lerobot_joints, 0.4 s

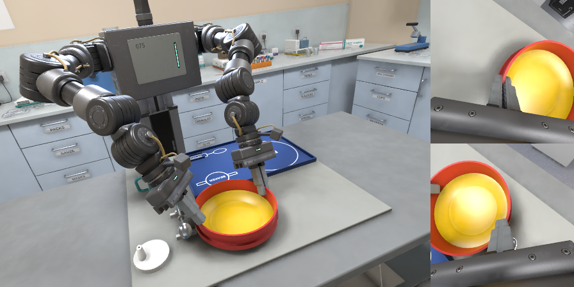R joints 92 22 -114 61 -36 12 -86, 748 -179 79, 40 37 -84, 69 -73 1, 0. L joints 91 -7 -123 49 -47 -1 -19, 735 16 54, 48 -8 -87, 8 -99 14, 4. Torso joints 723. Base. Camera 1149 -320 466, -80 41 -45, 50 86 -11
{"right_j1.pos": 91.5, "right_j2.pos": 22.1, "right_j3.pos": -114.3, "right_j4.pos": 60.6, "right_j5.pos": -36.3, "right_j6.pos": 11.8, "right_j7.pos": -85.9, "right_grip.pos": 0, "left_j1.pos": 91.4, "left_j2.pos": -6.5, "left_j3.pos": -122.8, "left_j4.pos": 49.3, "left_j5.pos": -46.6, "left_j6.pos": -1.3, "left_j7.pos": -19.3, "left_grip.pos": 3, "t1.pos": 723.0, "forward.pos": 0.0, "left.pos": 0.0, "turn_left.pos": 0.0}

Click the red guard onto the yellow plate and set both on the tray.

{"right_j1.pos": 92.6, "right_j2.pos": 21.7, "right_j3.pos": -114.4, "right_j4.pos": 60.3, "right_j5.pos": -38.1, "right_j6.pos": 13.1, "right_j7.pos": -85.5, "right_grip.pos": 0, "left_j1.pos": 91.4, "left_j2.pos": -6.5, "left_j3.pos": -122.7, "left_j4.pos": 49.6, "left_j5.pos": -46.8, "left_j6.pos": -1.2, "left_j7.pos": -19.5, "left_grip.pos": 0, "t1.pos": 720.5, "forward.pos": 0.0, "left.pos": 0.0, "turn_left.pos": 0.0}
